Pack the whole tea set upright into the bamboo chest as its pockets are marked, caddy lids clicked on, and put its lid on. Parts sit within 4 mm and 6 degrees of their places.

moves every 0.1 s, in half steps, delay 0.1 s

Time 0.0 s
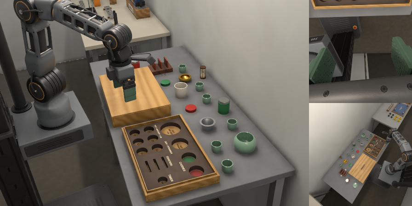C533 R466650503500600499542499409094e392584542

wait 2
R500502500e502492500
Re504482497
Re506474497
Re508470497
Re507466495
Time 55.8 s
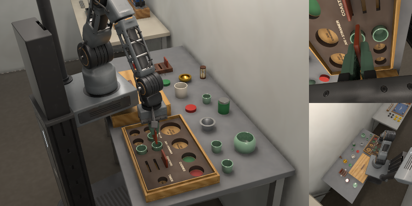C533 R487694503500600500404500472006e456575543

R491570441
R495570468
R498552490
R500528498
R502510500
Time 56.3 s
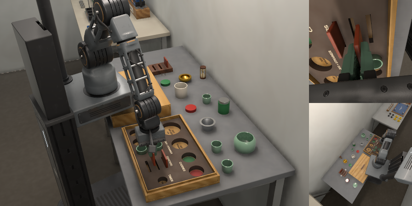C533 R485709492500600500404500472006e461586527

hold
hold
R502500500
R504502499
R508504499
R510504500
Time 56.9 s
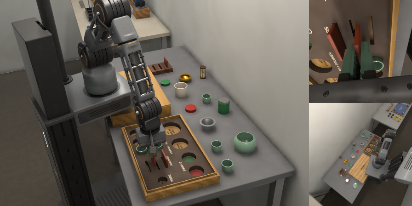C533 R485709492500600500404500472006e461587527

R512504500
R510504500
R506508501
R502510500
R502510500
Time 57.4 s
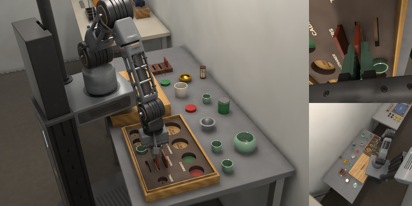C533 R488711492500600500404500472006e463589526

R500510500
R500512500
R500512500
R500512500
R500512500
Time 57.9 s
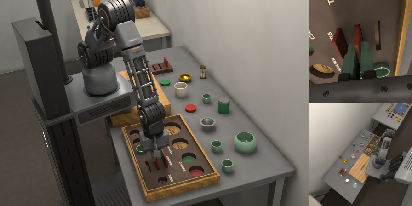C533 R488714492500600500404500472006e464591525

R500512500
R500512500
R500510500
R500506500
hold
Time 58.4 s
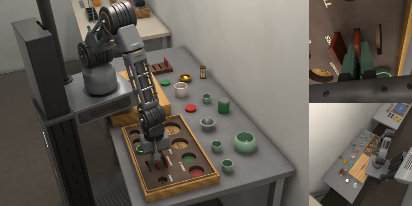C533 R488717492500600500404500472006e465592524

hold
R500500500500500500514
hold
hold
hold
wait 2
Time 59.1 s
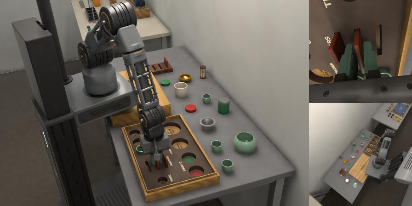C533 R488717492500600500404500472018e465592524

hold
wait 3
R500474500
R501448506
R505432532
R510434563
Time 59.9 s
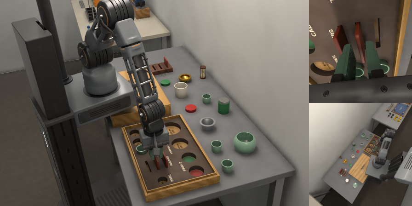C533 R488708495500600500404500472020e462586529

R516450589
R519468604
R520484610
R518492613
R518498615
